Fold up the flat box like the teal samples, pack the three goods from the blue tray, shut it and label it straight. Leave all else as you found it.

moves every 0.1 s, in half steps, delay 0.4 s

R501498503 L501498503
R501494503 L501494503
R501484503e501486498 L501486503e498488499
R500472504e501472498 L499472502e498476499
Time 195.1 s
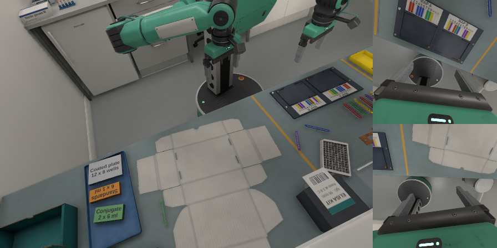C554 R516621387501600499417500444110e430590416 L603635419500600500417500444110e675591477

R500460504e500460500 L500460504e499464497
R499450504e503454499 L500450504e498458499
R499450502e503456499 L501450503e498458499
R501454503e503458497 L499454502e498462499
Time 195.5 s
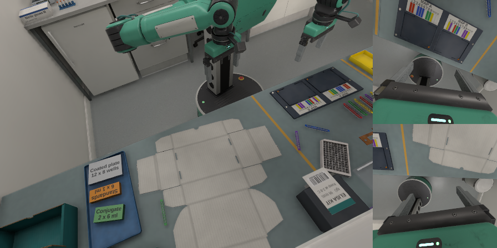C554 R516618387501600500417500444110e430587416 L603633419500600500417500444110e674589477

R501460503e503460497 L499462502e499464497
R501456503e501456498 L501456503e499460497
R500454504e501454498 L500454504e500456500
R500450504e503450499 L500450504e500454500
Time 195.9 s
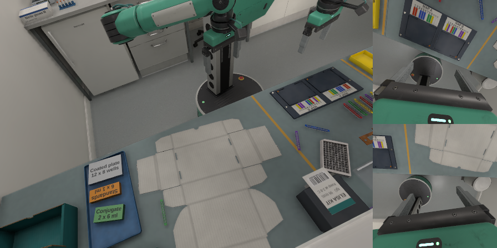C554 R516609387501600500417500444110e430579416 L603623419500600500417500444110e674580477

R500454504e501454498 L500456504e498458499
R501454503e503454499 L501454503e498458499
R501462503e501460498 L501462503e498464499
R501458503e501460498 L501460503e499464497
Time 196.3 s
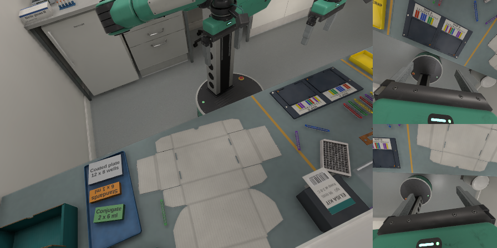C554 R516600387501600500417500444110e430569416 L603614419500600500417500444110e674571477

R500454504e501456498 L501456503e499460497
R499450504e501450498 L501450503e498454499
R500454504e500452500 L500454504e498454499
R501462503e501458498 L500462504e498462499
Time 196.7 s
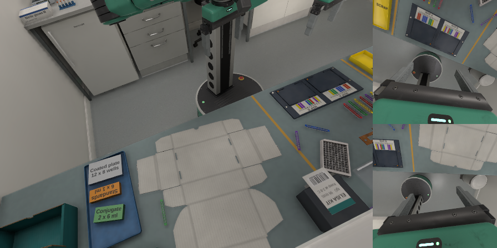C554 R516591387501600500417500444110e430561416 L603605419500600500417500444110e674562477

R501472503e500464500 L501474503e499470497
L499486502
hold
hold
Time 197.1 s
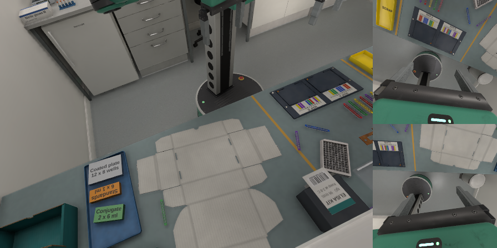C554 R516582387501600500417500444110e430552416 L603596419500600500417500444110e674553477

hold
hold
hold
B501497498
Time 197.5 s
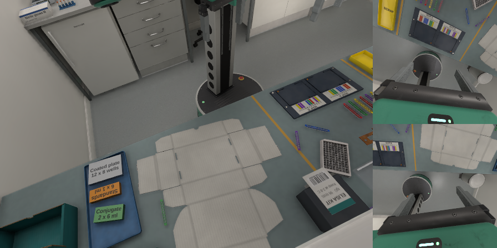C554 R516581387501600500417500444110e430549416 L603595419500600500417500444110e674551477

B502489494
B504479489
B506470485
B507462480
L496498499 B508454475
B509447471
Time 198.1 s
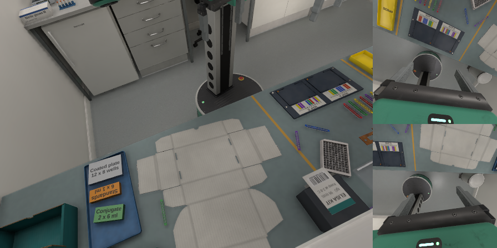C554 R513580386500600499416500445110e425550415 L600595417499600500416499445110e670551472

B511442469
B511438467
B511435465
B511433464
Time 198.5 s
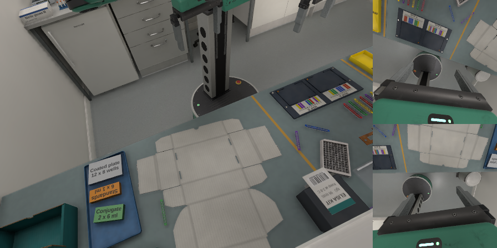C554 R492581376500600499413500451110e404550411 L580595401500600500413500451110e653551450

B512432463
R500496504 B512433464
B511435465
B510439467
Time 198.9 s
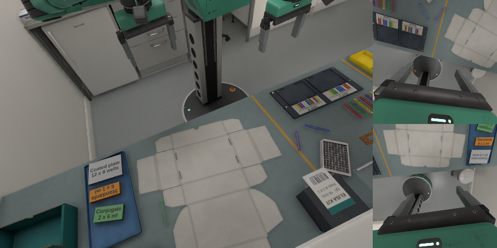C554 R457581364501600500409500459110e373550408 L548595380500600500409500459110e624551422

B510445470
B509451474
B508458478
B506466482
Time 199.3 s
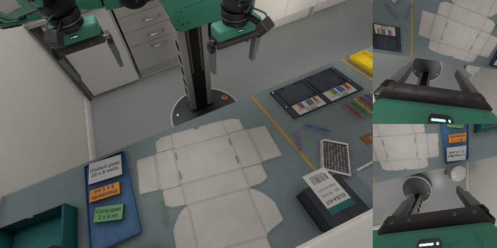C554 R420581355501600499405501469110e341549407 L512595362500600500405500469110e593551396

B505475486
B503484491
hold
hold
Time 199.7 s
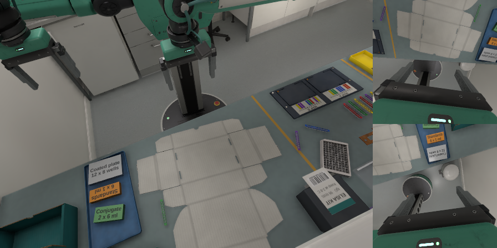C554 R393581352501600499403501476110e320549408 L485595352500600500403500476110e571551381

hold
L524520505500516500460 B500499500
L539542505500532500460
L552554504500540500460
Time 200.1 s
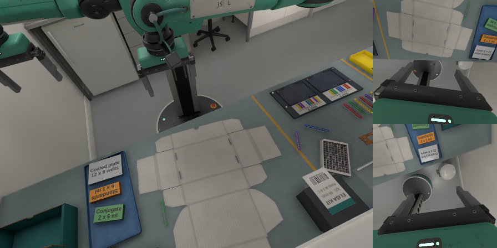C554 R385581351501600499402501478110e316549409 L477595349500600500402500478110e566551378

L558552506500540500460
L561552509500538500460
L559552508500538500461
L555552507500540500500
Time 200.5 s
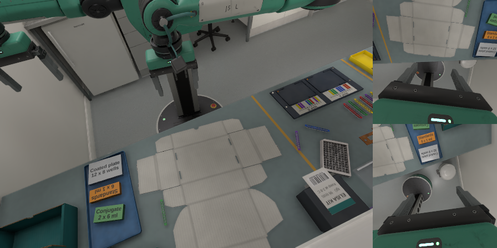C554 R385581351501600499402500478110e315549409 L482600349500600500400500492067e572556380

L556552505500540500500
L556552505500538500500
L557552508500538500500
L557552508500540500500e541522531
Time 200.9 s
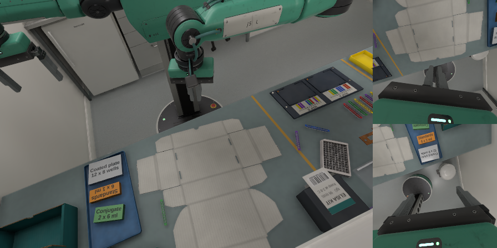C554 R385580351500600499402500478110e315549409 L495612350500600500402500520000e582563385

L557550508500540500500e536516529
L555552507500540500500
L555554507500540500500
L556550505498538499500
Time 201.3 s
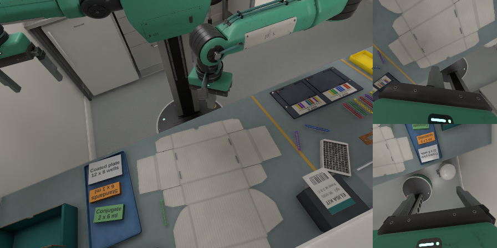C554 R385580351501600499402500478110e315550409 L504621351500600500410500544000e589568389

L558552506500538500500
L558556506500540500500
L553560506500540500500
L543560506500540500500
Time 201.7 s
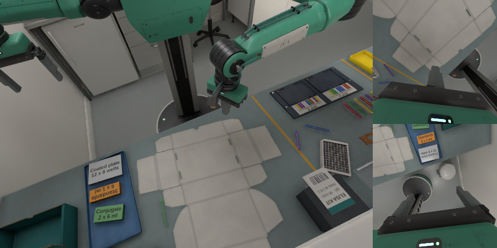C554 R385580351501600499402500478110e315550409 L517634352500600501429499570000e599573398

L531560504500540500500
L516564504500540500500e499520504
L507564503498536499500
L501542503498522499500
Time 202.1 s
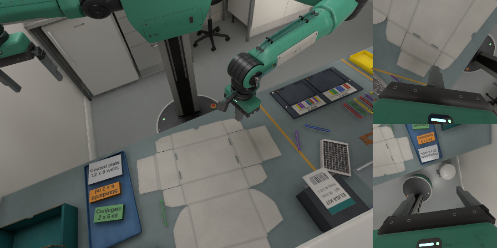C554 R385580351501600499402500478110e315550409 L527645352500600501448499586000e604577403

hold
hold
L501498503500500500500
hold
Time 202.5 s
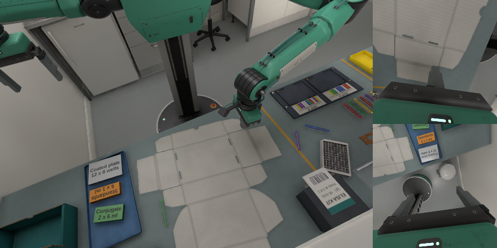C554 R385580351500600499402500478110e315550409 L531658352500600501474499597000e604582405

hold
R503498503 L501498503
R505498504501502498500
R509500506501506496500
R515502506503510493500
R520502508502514490500
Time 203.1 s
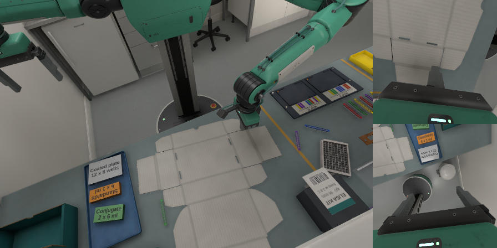C554 R385580351501600499402500478110e315550409 L531660352500600500478500597000e604583405

R524502510503516488500
R527504513505520487500
R532504513509524484500
R537502515511528483500
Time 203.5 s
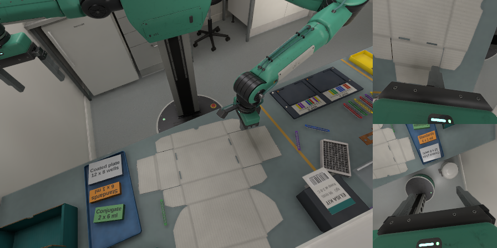C554 R387581351504600501402504483110e315550409 L531660353500600500478500597000e604583405

R542500514512530481500
R545500518514534480500
R548498519518538477500
R552494521522542477500
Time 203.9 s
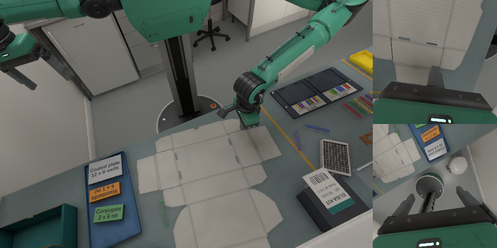C554 R394582354517599505401516502110e315551409 L531660352500600500478500597000e604583405

R554492521527544476500
R556488522531546476500
R556484522536548475500
R556478522540552475500
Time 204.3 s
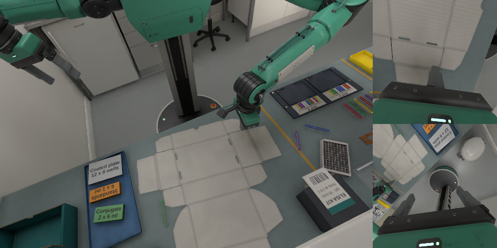C554 R403582357534594510409529531110e315552409 L531660353500600500478500597000e604583405

R556474522546554475500
R556470520551554475500
R555464518557554475500
R552460514565556476500
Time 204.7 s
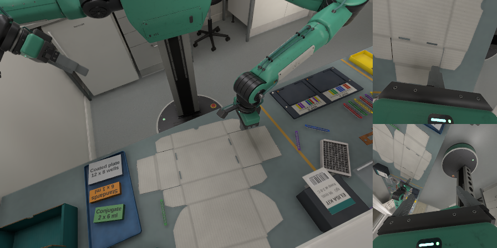C554 R415579361554582517432531567110e314554410 L531660352500600500478500597000e604583405

R550456509572554477500
R545454505576552476500
R540450501582552479500
R536448495588550479500
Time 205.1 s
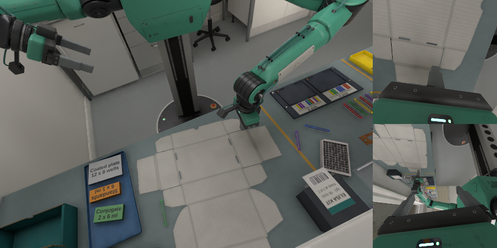C554 R426572364575563521469505595110e314556411 L531660352500600500478500597000e604583405

R530446488592546479500
R524448482597544478500
R520450478601540478500
R514454471604536477500
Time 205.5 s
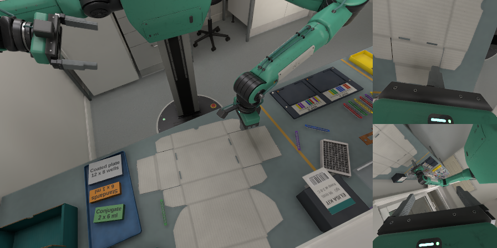C554 R434563364591536519501451587110e313559412 L531660352500600500478500597000e604583405

R507458466607534476500
R501462460609530475500
R496468455611526471500
R491478451611524469500
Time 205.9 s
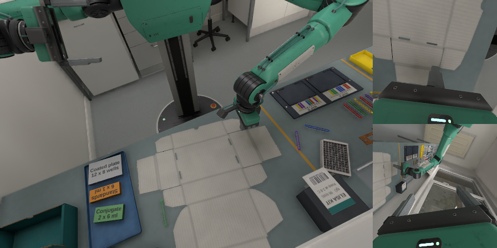C554 R438553358599510508507405531110e313561413 L531660352500600500478500597000e604583405

R488486450612522467500
R486494443613522465500
R487510419617526465500
R493538392613536470500
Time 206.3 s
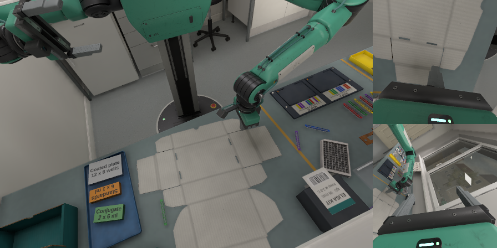C554 R437547348599490488486412454110e312563415 L531660352500600500478500597000e604583405

R506566376595542482500
R518590380576542498500
R526608392565540511500
R527618412557538518500e546484406
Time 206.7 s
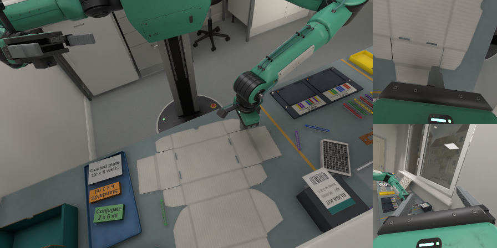C554 R434548334592487463460470413110e312563415 L531660353500600500478500597000e604583405

R526626435556534522500e551492409
R526634456554530526500e552502413
R526634478554526528500e560506414
R523632496553524530500e560512420
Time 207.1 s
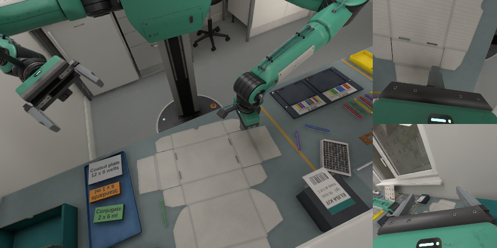C554 R439571308574518435433519429110e320557396 L531660352500600500478500597000e604583405

R520624514550520531500e561512427
R519616529548516530500e561518434
R516606541546514531500e561522438
R515596549542510530500e558526446
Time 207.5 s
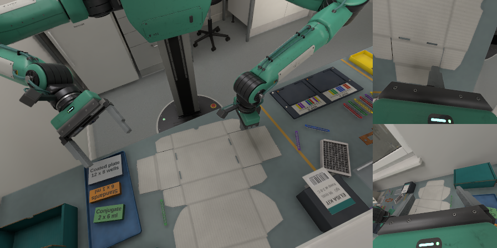C554 R443596302557552436418528450110e328558383 L531660352500600500478500597000e604582405

R515584555540508529500e553526452
R511572558537506526500e553528459
R511558558535504525500e549526464
R507552559532502523500e545522468
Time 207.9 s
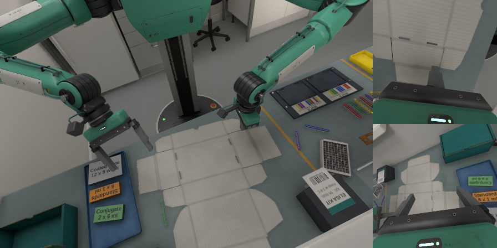C554 R447622309533584456407522471110e342562367 L531660352500600500478500597000e604582405

R506542554528500522500e541526473
R506532550525498519500e537526478
R506524545522498515500
R502522539516498513500
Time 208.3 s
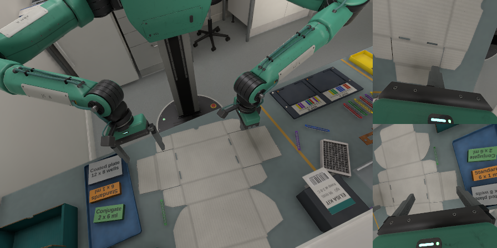C554 R449636321516596479403511478110e352568360 L531660353500600500478500597000e604583405

R503514531513498511500
R501510524512500509500e519512490
R502506516507500505500e513514494
R501502509504500501500
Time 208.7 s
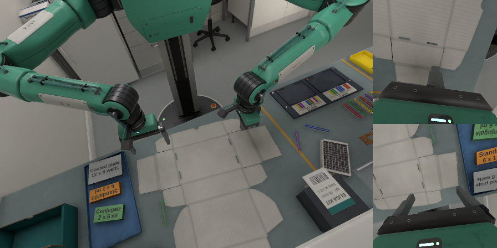C554 R450642330504600494402503478110e358571356 L531660353500600500478500597000e604583405

hold
hold
hold
hold
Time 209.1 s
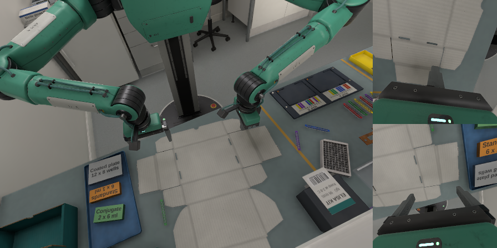C554 R451644333500600500402500478110e360573355 L531660352500600500478500597000e604582405

hold
R500496504
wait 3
R499520502500500500460
R499540502500500500460
R499552502500500500460
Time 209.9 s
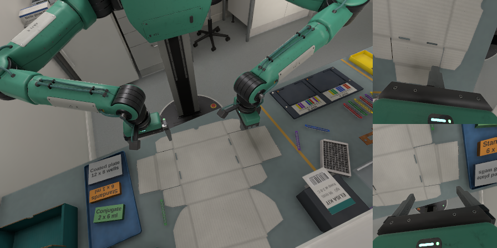C554 R451644334500600500402500478110e360573355 L531660353500600500478500597000e604582405

R500552500500500500460
R499552502500500500460
R499546502498500499460
R499528502498500499476
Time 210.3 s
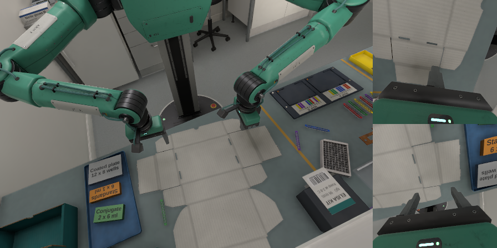C554 R451651334500600500402500478064e361577355 L531660353500600500478500597000e604582405

hold
hold
hold
R499528502 L499526502
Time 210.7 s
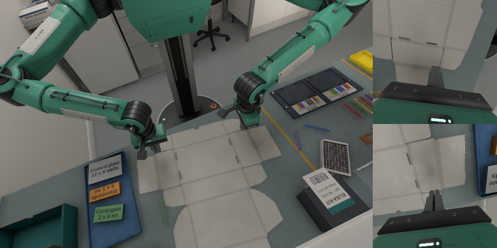C554 R450660334500600500402500478000e362581356 L531660352500600500478500597000e604582405

R499554502e514520497 L499552502
R499558504e514520497 L499556502
R500538500e512516498 L499540502
R500526504e508520501 L501526503
R500518504e509514499 L500518504
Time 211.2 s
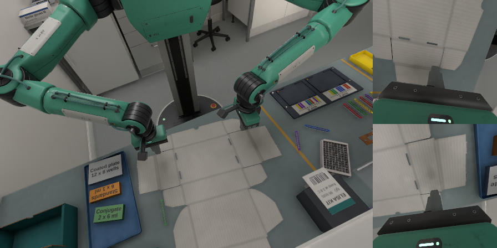C554 R450664334500600500402500478000e363584355 L531664353500600500478500597000e603585405

R506512507 L506516507
R513512511 L513516511
R523512518 L522516520502500501500
R533512524 L533516526
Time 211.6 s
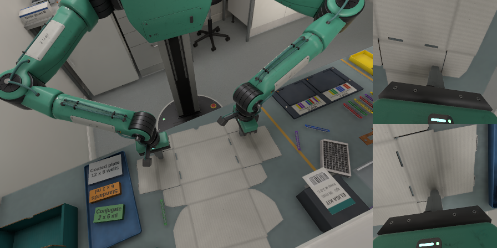C554 R450671333500600500402500478000e364586355 L531671352500600500477500597000e602588405

R536512527 L536516527
R533510526 L535514525
R521496517 L523500518
R506480513 L516484515
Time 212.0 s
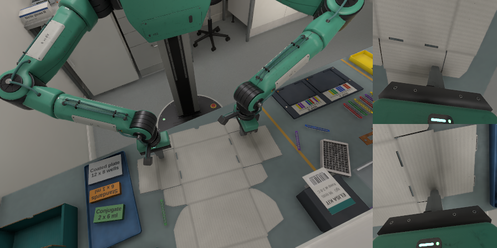C554 R452671335500600499402500478000e367587354 L533671354499600499478501597000e605588408

R474460526500500500500 L523464535
R446452543500500500500 L530452559e540464546
R445464545 L527464562e537472547
R463482533 L516480545
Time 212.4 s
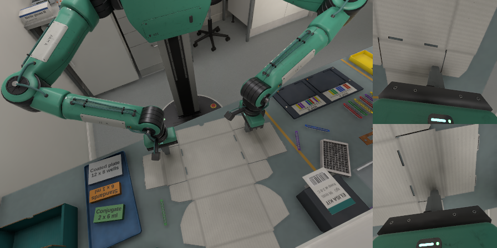C554 R457671338500600500402500478000e369588353 L538671357499600500478500597000e609587412

R483496515 L509496521
R494500504
hold
hold
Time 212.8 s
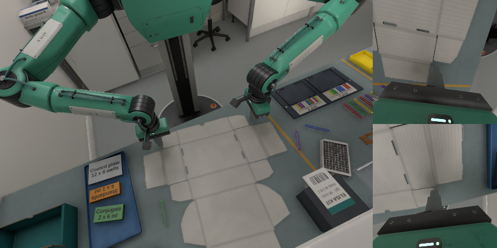C554 R449663346500600499403500478000e359584358 L544663367500600500478500597000e616582421

hold
L499498504
L499498504
L499498504
